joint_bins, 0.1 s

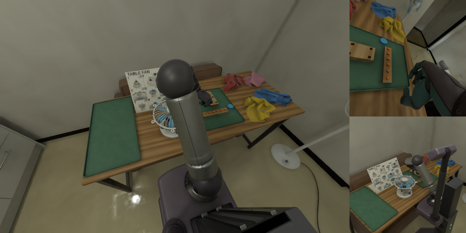R joints -14 36 -36 92 -19 70 112, 468 -204 146, -4 -2 -100, -54 -84 4, 14, tips 17 26 106, 17 68 108, 6 43 74, -10 40 66, -21 39 60. Torso joints 629. Base. Camera 14 131 707, 59 -18 -79, -30 -95 0

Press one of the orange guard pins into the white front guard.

134 139 129 124 134 124 131 39 128 128 128 128 128 128 128 128 128 128 128 128 128 128 128 128 128 128 128
